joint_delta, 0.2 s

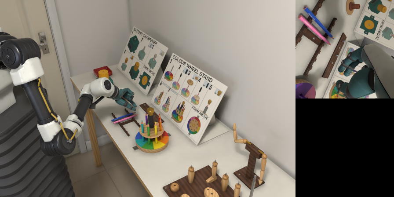R joints -16 20 119 -6 -62 -35, 377 -390 926, 20 -69 -70, 86 47 -22, 15, tips 15 32 124, 24 62 125, 6 61 125, -10 40 66, -21 39 59. Torso joints 451. Base. Camera -662 -943 1746, 76 35 -55, 38 -92 -5

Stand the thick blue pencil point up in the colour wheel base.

R567501476607404465501t500500500i500500500m500500500r500500500l500500500 B500500500
